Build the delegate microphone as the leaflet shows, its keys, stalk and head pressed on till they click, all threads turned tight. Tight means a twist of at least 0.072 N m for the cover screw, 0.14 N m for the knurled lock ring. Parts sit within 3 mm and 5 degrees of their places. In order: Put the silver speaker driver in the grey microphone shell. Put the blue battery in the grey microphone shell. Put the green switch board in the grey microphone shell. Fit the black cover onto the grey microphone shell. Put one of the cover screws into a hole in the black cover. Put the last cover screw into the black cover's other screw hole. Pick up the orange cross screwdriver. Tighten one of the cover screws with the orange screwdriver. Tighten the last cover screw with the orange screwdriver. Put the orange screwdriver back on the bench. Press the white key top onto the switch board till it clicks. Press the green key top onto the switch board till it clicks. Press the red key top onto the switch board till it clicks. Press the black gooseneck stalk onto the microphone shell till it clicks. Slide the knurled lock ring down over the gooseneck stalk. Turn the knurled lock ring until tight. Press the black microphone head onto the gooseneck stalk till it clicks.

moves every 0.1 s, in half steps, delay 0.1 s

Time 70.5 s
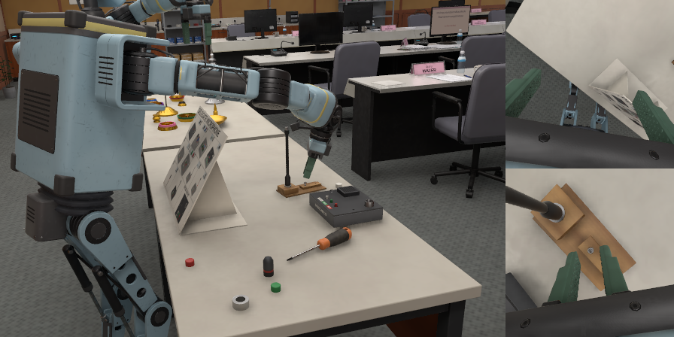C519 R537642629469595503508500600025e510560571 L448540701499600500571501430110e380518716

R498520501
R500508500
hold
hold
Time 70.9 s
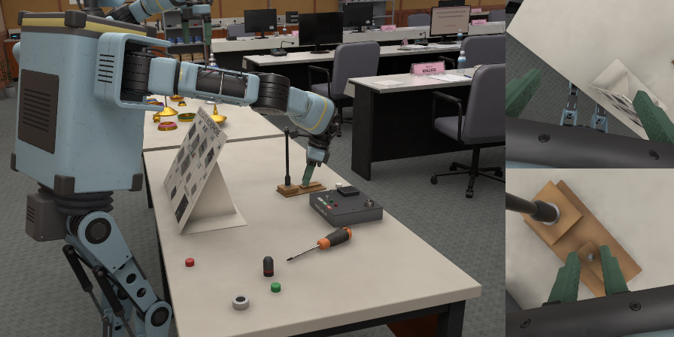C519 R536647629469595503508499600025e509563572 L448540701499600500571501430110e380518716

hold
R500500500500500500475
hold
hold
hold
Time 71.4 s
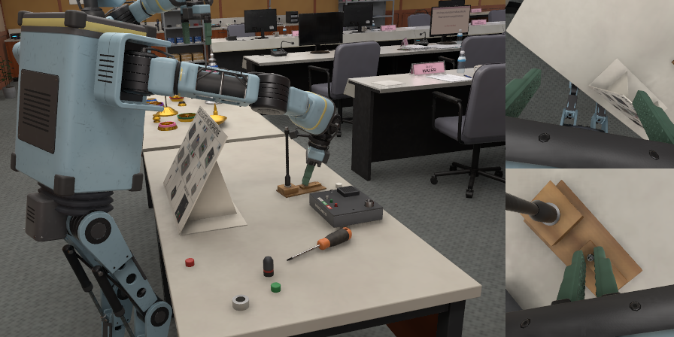C519 R536647629469595503508499600008e509563572 L448540701499600500571501430110e380518716

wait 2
R500494500
R501484497
R510472481500506500500
R520464453500514500500
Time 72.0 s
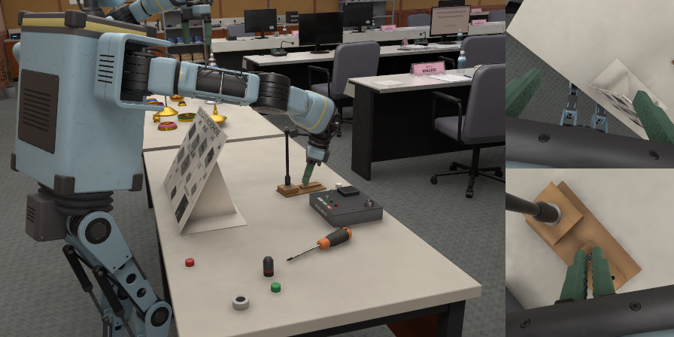C519 R536645628469595503508499600008e510562571 L448540701499600500571501430110e380518716

R531462423500522500500e510468425
R540464402500530500500e506468413
R546466389498534501500e499474408
R548468384499534503500e493480412
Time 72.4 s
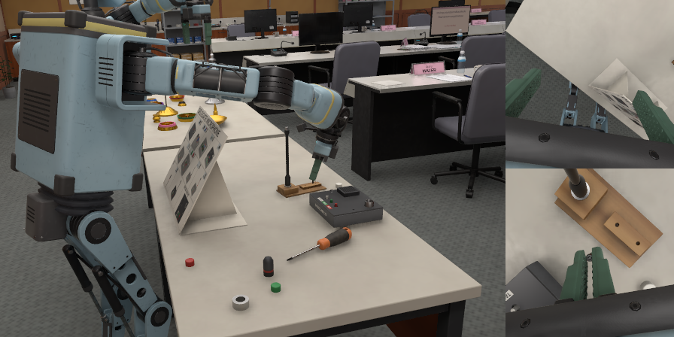C519 R542638614471595508524499597008e511556556 L448540701499600500571501430110e380518716

R547474382501534502500e489484418
R550472383500534500500
R549478381498534501500
R549480381498534501500
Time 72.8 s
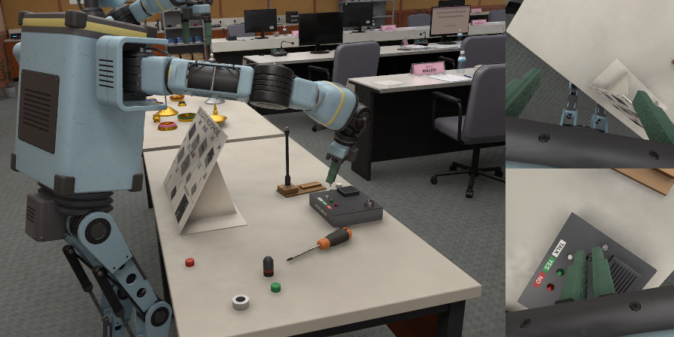C519 R553631589473595515548500588008e509552538 L448540701499600500571501430110e380518717

R545488393499532498500
R536498414499524498500
R523508445500516500500
R512514476
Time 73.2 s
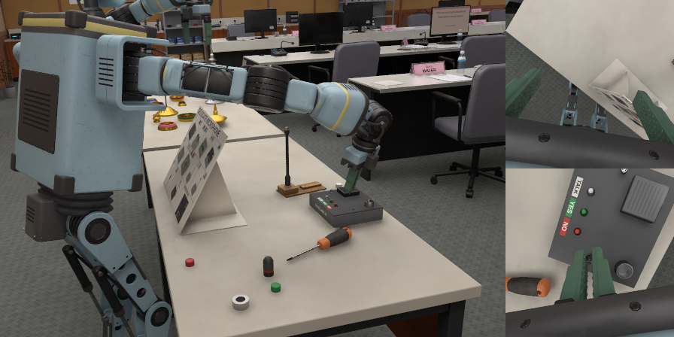C519 R562629566477595520566500575008e506552530 L448540701499600500571501430110e380518717

R504512494
hold
hold
hold
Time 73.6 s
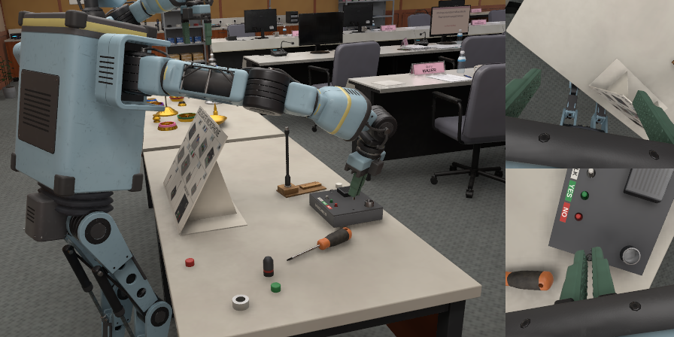C519 R564631563477595521568500573008e506553530 L448540701499600500571501430110e380518717

hold
hold
R499500503
hold
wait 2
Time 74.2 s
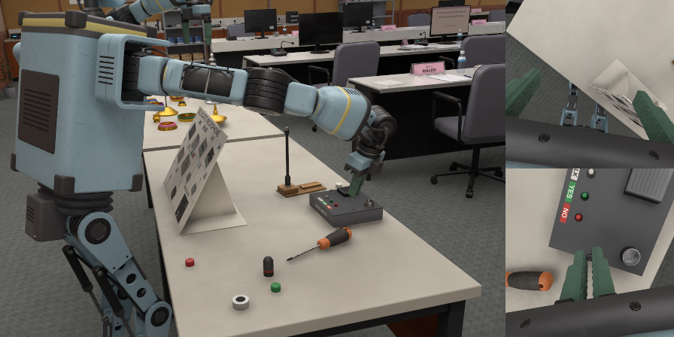C519 R563631563477595521568500573008e506553530 L448540701499600500571501430110e380518716

R500508500
R500518500
R501528502
R501532502
R501528502e504508516
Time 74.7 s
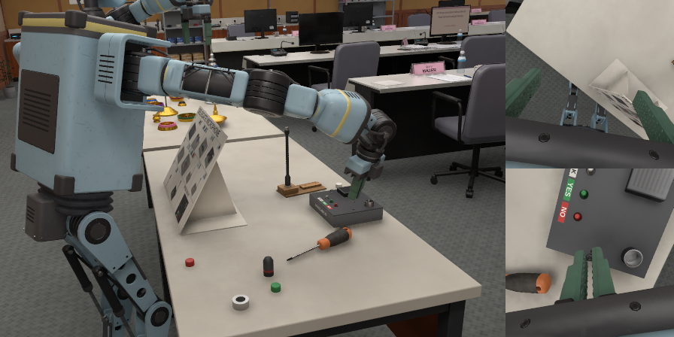C519 R563634563477595521569500573008e507555531 L448540701499600500571501430110e380518716

R502520499
R502510499
R499508498
hold
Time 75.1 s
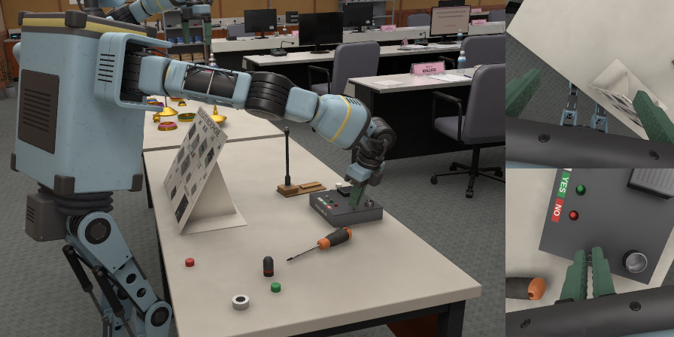C519 R564639563477595521568500573008e507557534 L448540701499600500571501430110e380518716

hold
hold
R500502500
R500504500
R500510500
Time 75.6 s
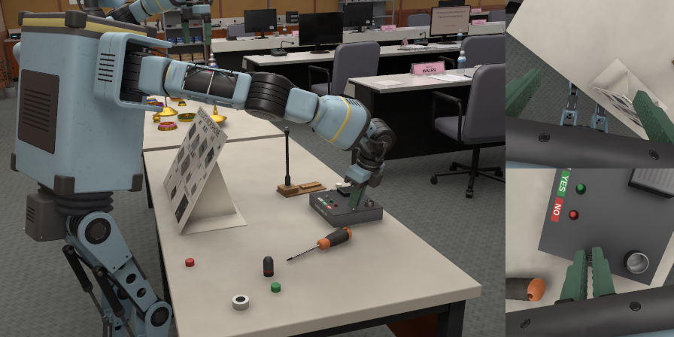C519 R564640563477595521568500573008e507557534 L448540701499600500571501430110e380518716

R500512500
R500510500
R500506500
hold
